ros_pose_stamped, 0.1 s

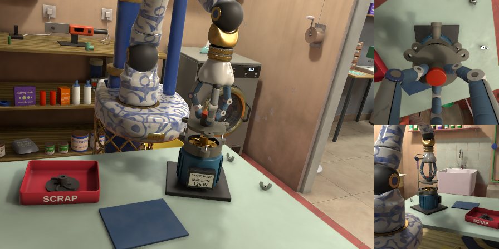R 492 92 197, 1 -1 -100, 73 68 0, 30, tips 0 -24 146, 20 11 146, -19 11 145. Base. Camera 1257 -263 486, -87 34 -35, 31 94 14
pose: {position: {x: 0.4915, y: 0.0922, z: 0.1970}, orientation: {x: 0.397, y: 0.918, z: -0.004, w: 0.005}}
gripper: {position: 0.0303}
thumb: {thumb_x: 0.0000, thumb_y: -0.0245, thumb_z: 0.1458}
index: {index_x: 0.0203, index_y: 0.0114, index_z: 0.1455}
middle: {middle_x: -0.0191, middle_y: 0.0105, middle_z: 0.1452}
base: {forward: 0.0000, left: 0.0000, turn_left: 0.000}

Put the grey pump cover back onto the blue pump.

pose: {position: {x: 0.4878, y: 0.0946, z: 0.1818}, orientation: {x: 0.402, y: 0.916, z: -0.004, w: 0.004}}
gripper: {position: 0.0158}
thumb: {thumb_x: 0.0000, thumb_y: -0.0111, thumb_z: 0.1403}
index: {index_x: 0.0049, index_y: 0.0011, index_z: 0.1375}
middle: {middle_x: -0.0058, middle_y: 0.0010, middle_z: 0.1382}
base: {forward: -0.0001, left: 0.0001, turn_left: 0.000}
